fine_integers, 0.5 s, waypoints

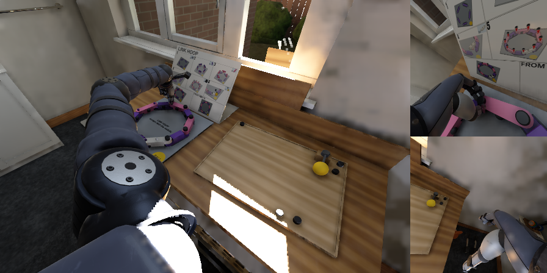R 500 -97 1061, 0 0 -100, 100 0 0, 96, tips 15 -12 123, 21 106 124, 4 106 125, -13 107 122, -28 104 102. L 401 841 789, 0 0 -100, -34 -94 0, 14, tips 15 -31 124, 24 -61 125, 5 -60 125, -10 -43 56, -22 -42 51. Head 56 43. Camera 97 69 1284, 41 60 -68, 83 -56 0
49985,-9694,106096,-22217,-22198,14,9600,1494,-1203,12306,2111,10565,12424,395,10633,12532,-1255,10668,12163,-2815,10436,10223,40134,84139,78877,30930,-5415,0,1432,1525,-3083,12426,2450,-6078,12516,519,-5952,12465,-994,-4292,5597,-2211,-4208,5115,9735,7543

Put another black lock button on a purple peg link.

49953,-9717,106134,-22204,-22209,13,9600,1492,-1200,12307,2112,10562,12425,393,10631,12533,-1256,10666,12164,-2815,10434,10224,40196,84130,80477,30935,-5421,4,2902,1508,-2358,12438,2458,-6992,12530,520,-6872,12479,-994,-4092,5897,-2111,-4008,5315,9706,7551
